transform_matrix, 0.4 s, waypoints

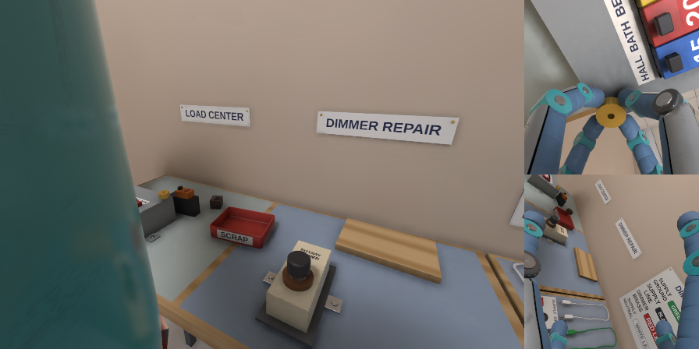R 402 -236 1166, 3 100 -7, 100 -3 5, 126, tips 0 -73 123, 72 0 123, 0 72 123, -72 0 123. L 72 793 927, 0 -1 -100, -64 -77 1, 21, tips 0 17 123, 18 0 123, 0 -18 123, -17 0 123. Base. Head 58 21. Camera 125 79 1152, 50 79 -36, 85 -53 0
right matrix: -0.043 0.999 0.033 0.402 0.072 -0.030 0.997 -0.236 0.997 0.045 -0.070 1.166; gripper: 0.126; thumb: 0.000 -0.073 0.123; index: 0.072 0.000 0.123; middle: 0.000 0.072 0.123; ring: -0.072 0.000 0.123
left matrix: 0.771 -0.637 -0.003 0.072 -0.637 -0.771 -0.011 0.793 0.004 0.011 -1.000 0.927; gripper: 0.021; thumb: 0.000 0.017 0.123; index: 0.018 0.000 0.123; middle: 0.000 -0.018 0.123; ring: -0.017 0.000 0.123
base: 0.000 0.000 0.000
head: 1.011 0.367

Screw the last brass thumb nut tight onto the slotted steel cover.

left matrix: -0.016 -1.000 -0.005 0.073 -1.000 0.016 -0.013 0.794 0.013 0.005 -1.000 0.927; gripper: 0.004; thumb: 0.000 0.009 0.119; index: 0.007 0.000 0.118; middle: 0.000 -0.007 0.118; ring: -0.006 0.000 0.118
